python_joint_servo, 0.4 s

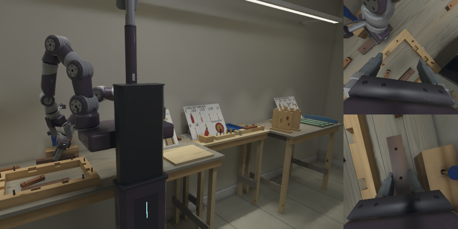R joints -48 82 -4 64 40 19 105, 434 289 867, 11 43 -90, 99 -7 9, 37. L joints 37 4 30 132 55 24 35, 285 264 1041, 19 -28 -94, -82 -57 1, 94. Torso joints 814. Base. Camera -1070 455 1414, 81 -55 -20, -56 -83 2
right.servo_j([-0.832, 1.424, -0.063, 1.111, 0.690, 0.326, 1.832])
right.gripper.move(0.037)
left.servo_j([0.646, 0.071, 0.527, 2.308, 0.968, 0.426, 0.609])
left.gripper.move(0.094)
torso.move(0.814)
base.move(0.000, 0.000, 0.000)

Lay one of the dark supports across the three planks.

right.servo_j([-0.797, 1.042, 0.188, 1.397, 1.157, 0.206, 1.414])
right.gripper.move(0.027)
left.servo_j([0.646, 0.069, 0.528, 2.309, 0.970, 0.425, 0.608])
